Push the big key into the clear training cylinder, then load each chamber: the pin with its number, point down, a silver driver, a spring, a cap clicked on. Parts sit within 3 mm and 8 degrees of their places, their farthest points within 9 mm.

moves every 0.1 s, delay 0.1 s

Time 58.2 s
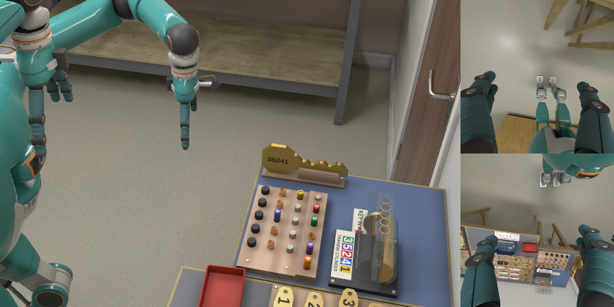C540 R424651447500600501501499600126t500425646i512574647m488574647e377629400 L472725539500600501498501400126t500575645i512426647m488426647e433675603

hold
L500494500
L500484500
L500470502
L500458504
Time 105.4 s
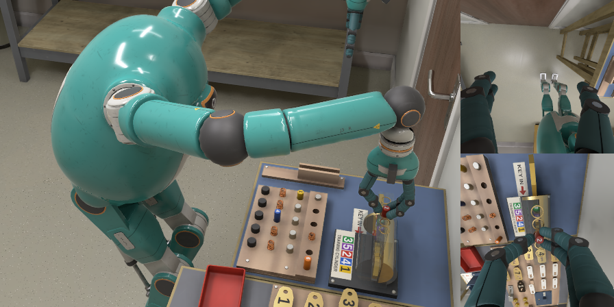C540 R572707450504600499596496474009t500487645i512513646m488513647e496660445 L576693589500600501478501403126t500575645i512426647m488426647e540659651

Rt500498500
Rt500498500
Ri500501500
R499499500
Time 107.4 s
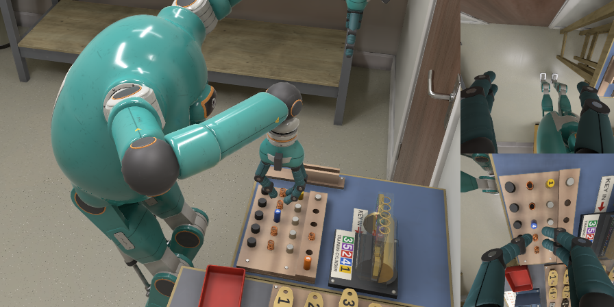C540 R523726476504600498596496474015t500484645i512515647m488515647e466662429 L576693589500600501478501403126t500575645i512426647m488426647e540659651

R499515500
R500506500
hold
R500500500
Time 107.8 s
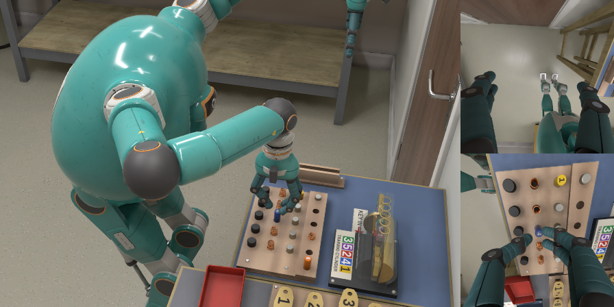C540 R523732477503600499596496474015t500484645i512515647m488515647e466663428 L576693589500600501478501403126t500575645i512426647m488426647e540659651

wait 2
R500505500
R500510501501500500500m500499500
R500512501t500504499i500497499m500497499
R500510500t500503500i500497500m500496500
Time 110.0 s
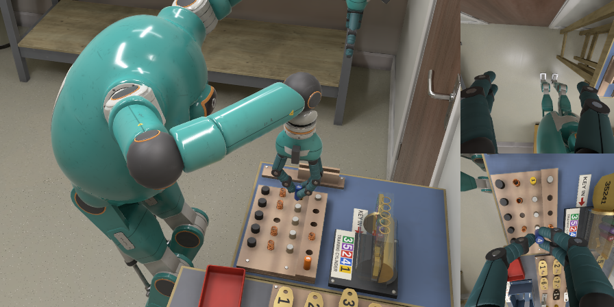C540 R536709468504600500596496474003t500489645i512510646m488509647e471658432 L576693589500600501478501403126t500575645i512426647m488426647e540658651

R538476475
R540479474
R542483473
R542487473e530496519
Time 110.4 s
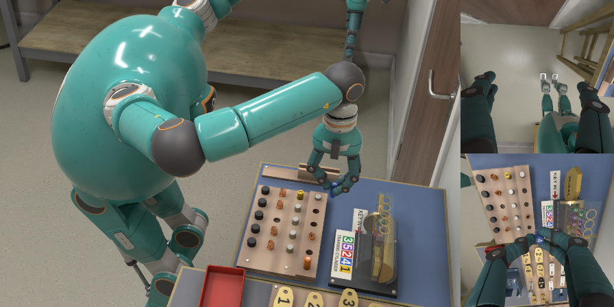C540 R552699457503600500597497474003t500489645i512510646m488509647e482656437 L576693589500600501478501403126t500575645i512426647m488426647e540658651

R540494474e530498520
R536499476e530503519
R526507482e522506513
R516512489e513505507
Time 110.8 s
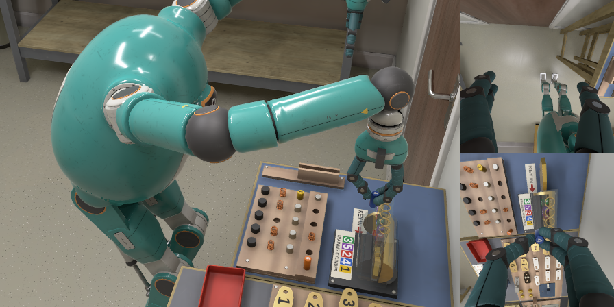C540 R568697447503600500597497474003t500489645i512510646m488509647e494657445 L576693589500600501478501403126t500575645i512426647m488426647e540659651

R508510494e504503502
R502505498e501502499
hold
hold
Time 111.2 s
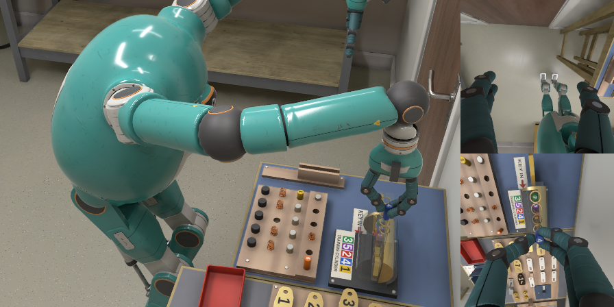C540 R571701445504600499596496474003t500489645i512510646m488509647e496658445 L576693589500600501478501403126t500575645i512426647m488426647e540659651

R500500500
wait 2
R501505500
R501509500
R500512500
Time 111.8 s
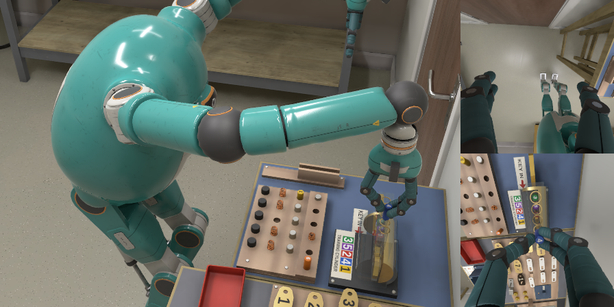C540 R571703445504600499596496474003t500489645i512510646m488509647e496659445 L576693589500600501478501403126t500575645i512426647m488426647e540659651

R500510500
R500506500
hold
hold
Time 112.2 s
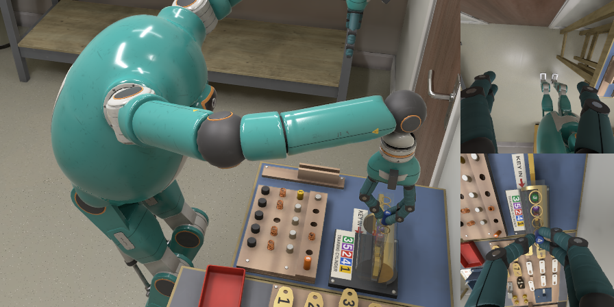C540 R571706445504600499596496474003t500489645i512510646m488509647e495660444 L576693589500600501478501403126t500575645i512426647m488426647e540659651

hold
Rt500503499i500498499m500497499
Rt500501500i500499500m500499500
Rt500498500i500502500m500502500
Rt500497500i500503500m500503500
Rt500496500i500504500m500504500
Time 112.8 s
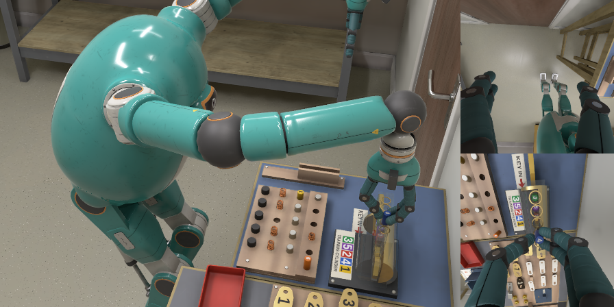C540 R571706445504600499596496474006t500488646i512511646m488510647e495660444 L576693589500600501478501403126t500575645i512426647m488426647e540659651

hold
Rm500504500
Rt500499500
R499498502t500499500i500501500
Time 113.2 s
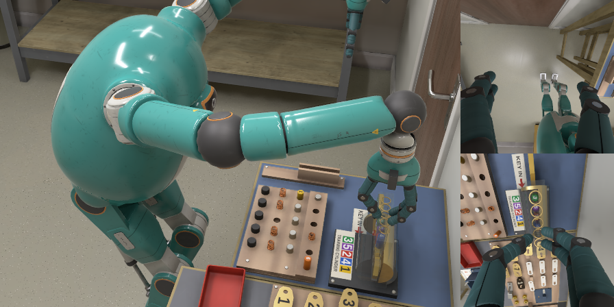C540 R571706445504600499596496474013t500485646i512515646m488514647e495660444 L576693589500600501478501403126t500575645i512426647m488426647e540659651

R496493505
R490489514500501500500
R482490527500502500500
R475495537500503500500
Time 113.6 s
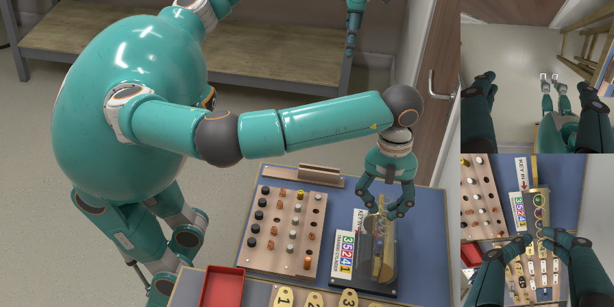C540 R567702451504600499596496473015t500484646i512515646m488516647e492658443 L576693589500600501478501403126t500575645i512426647m488426647e540659651

R470501542500504500500e482491492
R469507544500505500500
R469512545501505500500
R470517543501504501500
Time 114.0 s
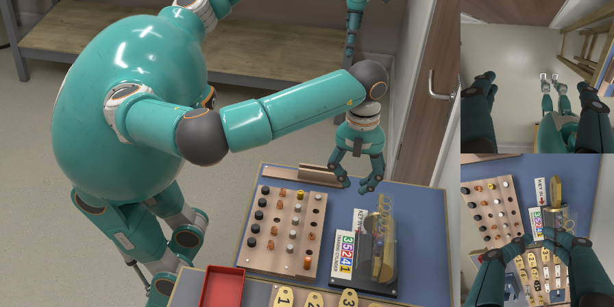C540 R556704467504600498594495467015t500484646i512515646m488516647e485655439 L576693589500600501478501403126t500575645i512426647m488426647e540659651

R471521542501504501500
R473526540501504501500
R475532537501504501500e503501501
R479537531501504500500e506503502
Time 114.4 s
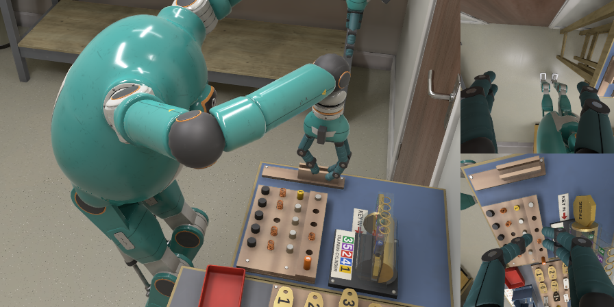C540 R543716487503600498592496461015t500484646i512515646m488516647e485656439 L576693589500600501478501403126t500575645i512426647m488426647e540658651

R484540524501504500500e509507502
R489538515e509509501
R495531507e507507501
R498521503e505506500
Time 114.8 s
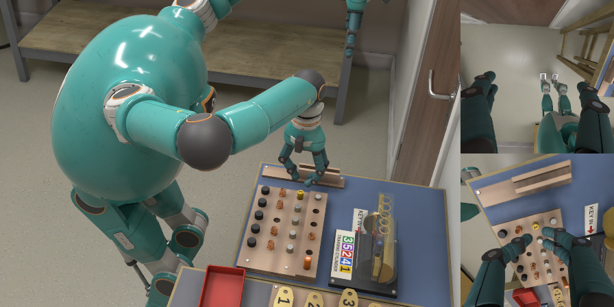C540 R538730494503600498590496457015t500484646i512515646m488516647e488659440 L576693589500600501478501403126t500575645i512426647m488426647e540659651

R499510501
R500503500
hold
hold
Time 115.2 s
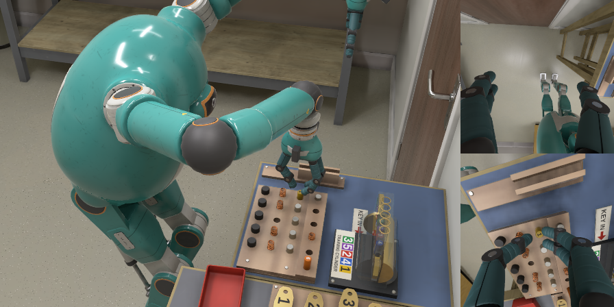C540 R538734495503600499590496457015t500484646i512515646m488516647e489660440 L576693589500600501478501403126t500575645i512426647m488426647e540658651

hold
R500505500
R500510500t500501500m500499500
R500512499t500504499i500498500m500497499
R500511499t500504500i500497500m500496500
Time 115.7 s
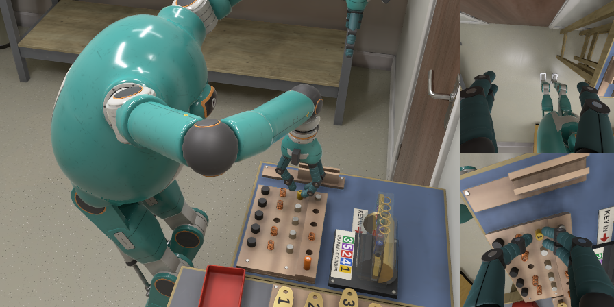C540 R538737494503600499590496457014t500485645i512515646m488515647e490661439 L576693589500600501478501403126t500575645i512426647m488426647e540658651

R500507500t500505500i500495500m500495500
R500503501t500504500i500495500m500495500
R500501500t500505500i500495500m500495500
R500501500t500501499i500499499m500499499
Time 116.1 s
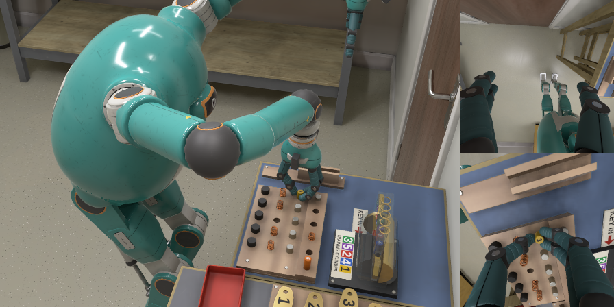C540 R538739494503600499590496457005t500489646i512511647m488511647e490662439 L576693589500600501478501403126t500575645i512426647m488426647e540658651

Rt500504498i500498499m500497499
R500499500t500507496i500496497m500495497
R500494500t500507497i500496498
R501487499i500495499
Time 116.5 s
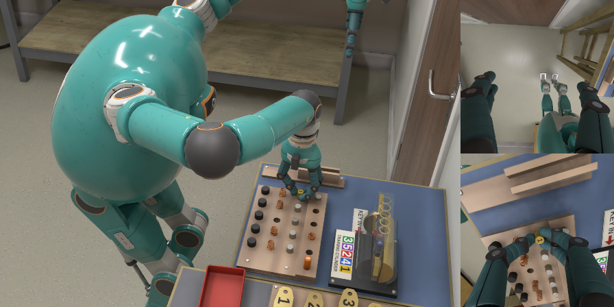C540 R538738494503600499590497457004t500490645i512511646m488510646e490662439 L576693589500600501478501403126t500575645i512426647m488426647e540658651

R503477496i500495499
R505468492
R509461485
R513458478e488488499
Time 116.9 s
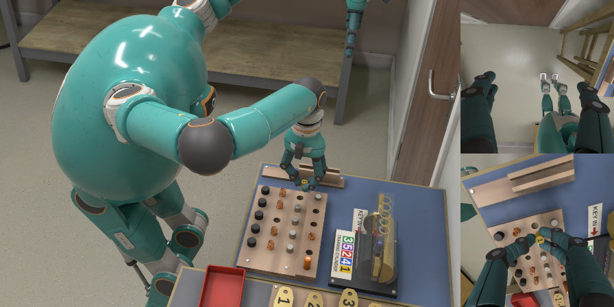C540 R540726491503600499590496457003t500490645i512511646m488510646e486658439 L576693589500600501478501403126t500575645i512426647m488426647e540658651

R517459471
R520463467499500500500
R523468463
R525472460
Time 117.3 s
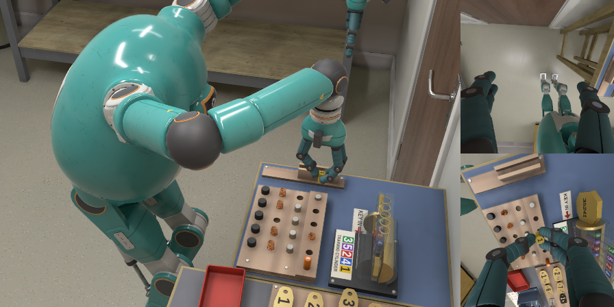C540 R548709477503600499590497457003t500490645i512511646m488510646e483656438 L576693589500600501478501403126t500575645i512426647m488426647e540658651

R526477458
R526481457
R527485456e510499507
R528488455e514499510
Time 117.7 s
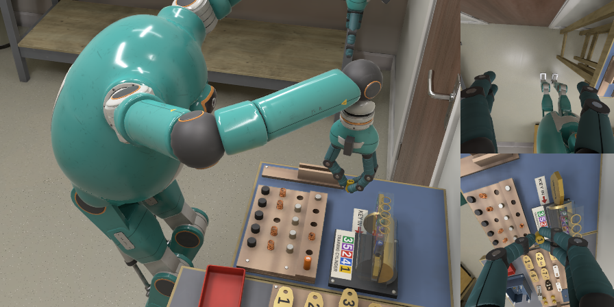C540 R559701458503600499591497458003t500490645i512511646m488510646e486656440 L576693589500600501478501403126t500575645i512426647m488426647e540658651

R527493456
R524500460
R518507471
R511512483
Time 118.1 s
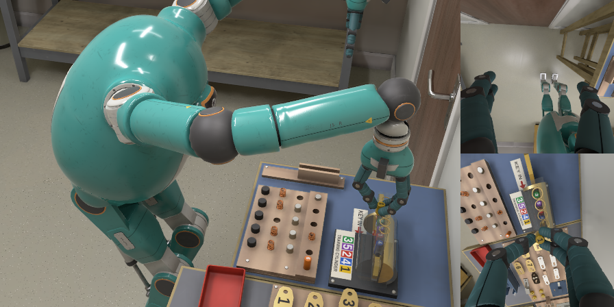C540 R569701441503600499590497458003t500490645i512511646m488510646e494658444 L576693589500600501478501403126t500575645i512426647m488426647e540659651

R505510492
hold
R500501500
hold
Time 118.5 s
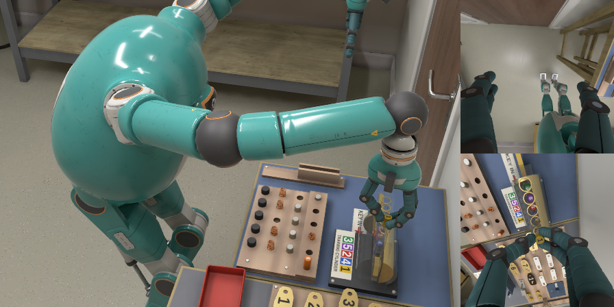C540 R570703440504600499590496458003t500490645i512511646m488510646e495659444 L576693589500600501478501403126t500575645i512426647m488426647e540659651

hold
R500504500
R500508501
R500509500
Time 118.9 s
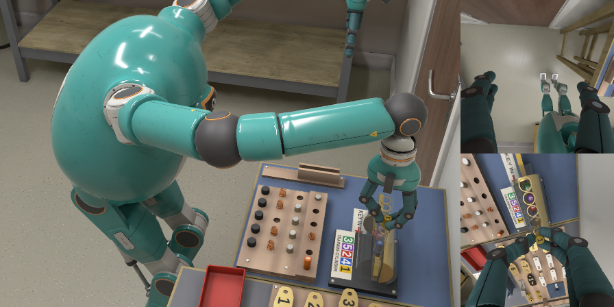C540 R570705440504600499590496458003t500490645i512511646m488510646e494660443 L576693589500600501478501403126t500575645i512426647m488426647e540659651

R500508500
R500506500
hold
hold
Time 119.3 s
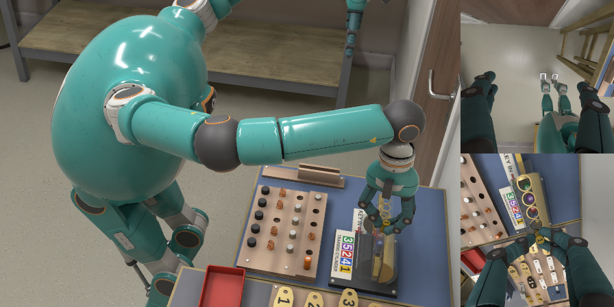C540 R570707440504600499590496458003t500490645i512511646m488510646e494661443 L576693589500600501478501403126t500575645i512426647m488426647e540659651

hold
Rt500505498i500496498m500496499
Rt500500499i500500499m500500499
Rt500495501i500504500m500504501
Rt500494501i500505501m500506501
Rt500494501m500506501
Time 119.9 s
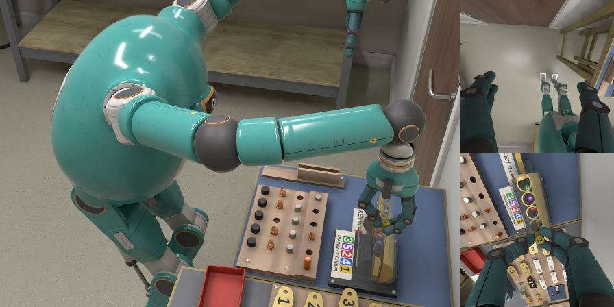C540 R570707440504600499590496458008t500488645i512513646m488512646e494661443 L576693589500600501478501403126t500575645i512426647m488426647e540659651

Ri500503500m500504500
Ri500501500m500501500
hold
R499497501
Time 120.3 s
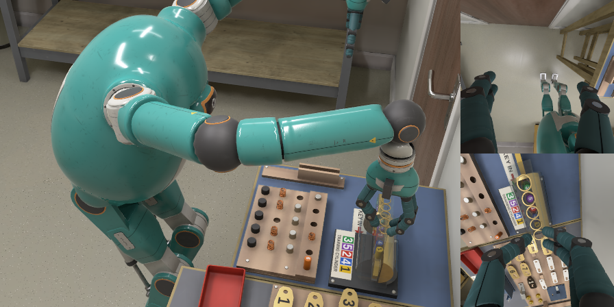C540 R570707440504600499590496458016t500483646i512516647m488516647e494661443 L576693589500600501478501403126t500575645i512426647m488426647e540659651

R497492503t500501500
R490490510
R480491518500498501500
R471495525500497501500e477490489
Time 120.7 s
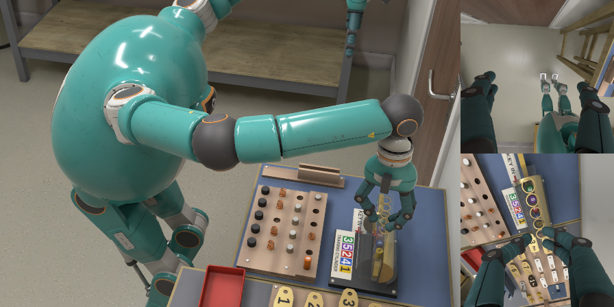C540 R567704443504600498591496458015t500484646i512516647m488516647e490659441 L576693589500600501478501403126t500575645i512426647m488426647e540659651

R466501530501496501500
R464508533501496502500
R465513533501496502500
R466518532501495502500
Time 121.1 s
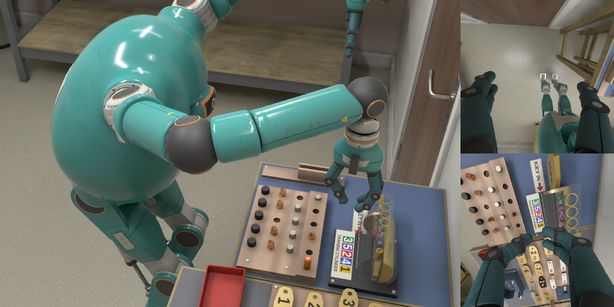C540 R552705456502600499593498463015t500484646i512516647m488516647e480658435 L576693589500600501478501403126t500575645i512426647m488426647e540659651

R467523530501495502500
R470529527501495502500
R473534524501496502500e491505494
R479538520501496502500e495504496
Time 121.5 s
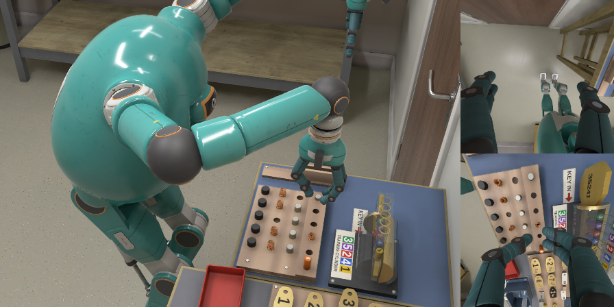C540 R539716469500600499595500470015t500484646i512516647m488516647e474660432 L576693589500600501478501403126t500575645i512426647m488426647e540659651

R485538515501497501500
R490535509501498501500
R495528504
R499518501
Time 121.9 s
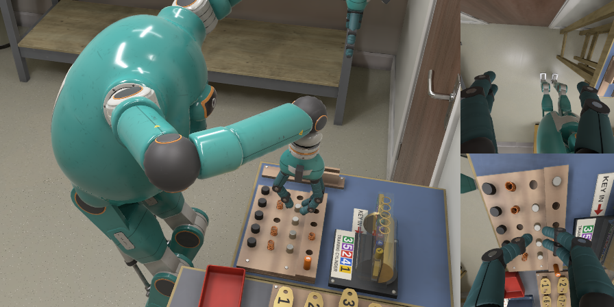C540 R533732474498600500596502473015t500484646i512516647m488516647e475663431 L576693589500600501478501403126t500575645i512426647m488426647e540659651

R500509500
R500503500
R500501500
hold
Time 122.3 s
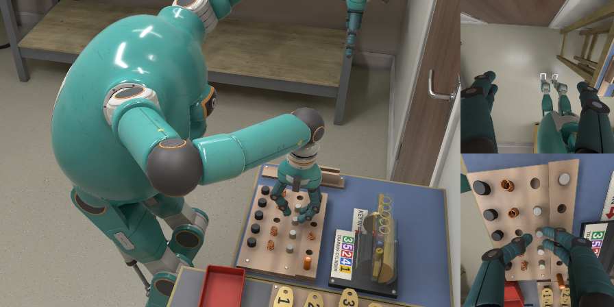C540 R533735474498600500596502473015t500484646i512516647m488516647e475664431 L576693589500600501478501403126t500575645i512426647m488426647e540659651

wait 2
R500504500
R500509500t500501500i500499500m500499500
R499511500t500504499i500496499m500497499
R499510500t500504500i500496500m500496500
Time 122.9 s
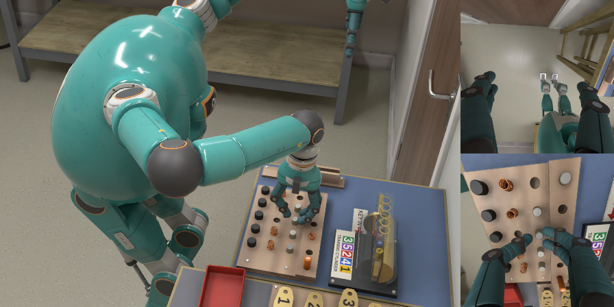C540 R533738474498600500596502473014t500484646i512515647m488515647e476665431 L576693589500600501478501403126t500575645i512426647m488426647e540659651

R500506500t500505500i500495500m500495500
R501503500t500504500i500495500m500496500
Rt500505500i500495500m500495500
R500502501t500502499i500499499m500499499
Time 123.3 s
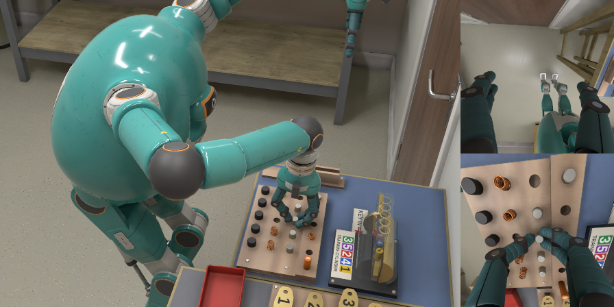C540 R533740474498600500596502473006t500488646i512511647m488511647e476666431 L576693589500600501478501403126t500575645i512426647m488426647e540658651

R499502500t500505498i500497499m500497499
R499501500t500507496i500496497m500495497
R500495500i500495498
R500488500m500494498
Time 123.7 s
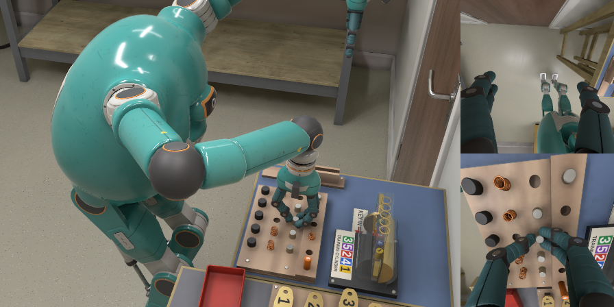C540 R533739474498600500596502473004t500490645i512510646m488511646e476665431 L576693589500600501478501403126t500575645i512426647m488426647e540659651

R502479499t500506498
R505471498
R511462496500500499500
R517456494e503486507
